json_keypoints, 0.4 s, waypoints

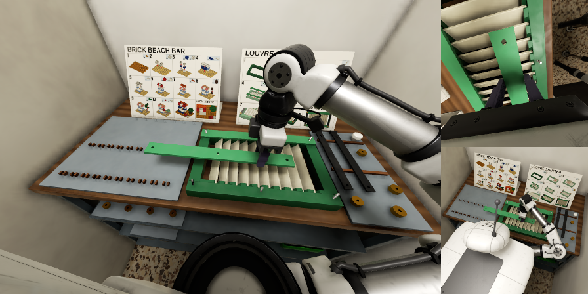R 536 -29 926, 0 2 -100, -99 -12 0, 39. Base. Camera 249 18 1240, 68 16 -72, 22 -97 0
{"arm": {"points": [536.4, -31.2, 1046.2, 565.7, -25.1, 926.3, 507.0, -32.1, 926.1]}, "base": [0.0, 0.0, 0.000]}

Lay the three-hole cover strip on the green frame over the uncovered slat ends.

{"arm": {"points": [500.2, -148.1, 1037.6, 524.5, -141.6, 917.7, 475.4, -147.5, 917.6]}, "base": [0.1, 0.0, 0.000]}
